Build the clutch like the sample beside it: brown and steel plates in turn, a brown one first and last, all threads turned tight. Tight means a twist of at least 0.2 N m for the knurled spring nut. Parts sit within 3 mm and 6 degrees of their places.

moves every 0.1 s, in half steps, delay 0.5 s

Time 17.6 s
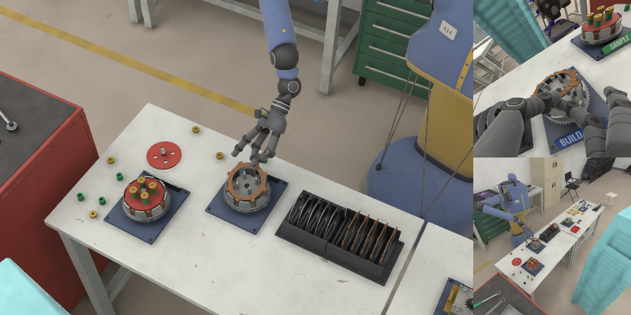C552 R499906557457556429445546570032t500504669i515603672m485515676e510807716

Rt500493504m500510500
Rt500488507m500508499
Rt500484508m500508498
Rt500490505m500508499
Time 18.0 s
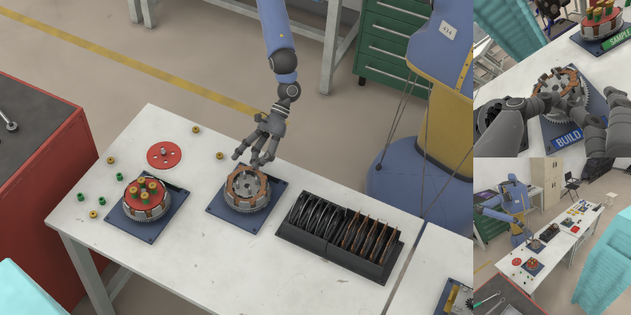C552 R499910558457556429445547570032t500504669i515603672m485515676e508815718

Rt500502499m500502501
Rt500508496m500499501
Rt500508496m500497501
hold
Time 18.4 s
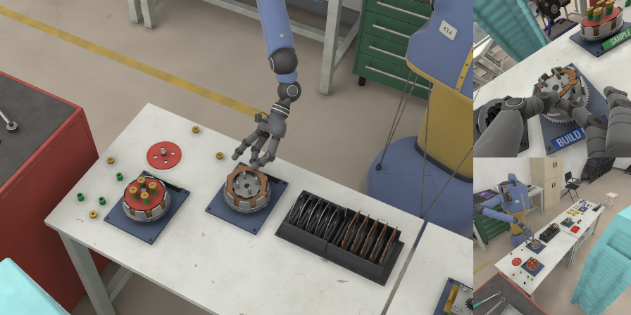C552 R499910558457556429445547570040t500499672i515603672m485520675e508815718

Rm500497501
Rm500496500
Rm500495500
Rm500496499
